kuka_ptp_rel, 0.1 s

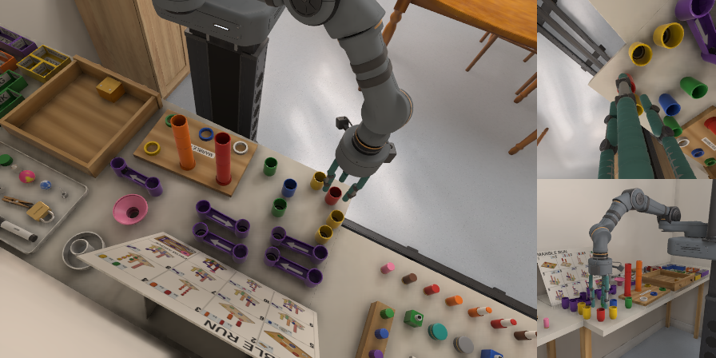R joints -15 -64 70 69 -12 48 -17, 297 497 82, 0 1 -100, 99 -11 0, 49. Torso joints 865. Base. Camera 747 394 791, -49 -9 -87, -36 93 11

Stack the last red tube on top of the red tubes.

PTP_REL {A1 -0.10, A2 0.12, A3 0.53, A4 -0.24, A5 0.10, A6 -0.34, A7 0.07}
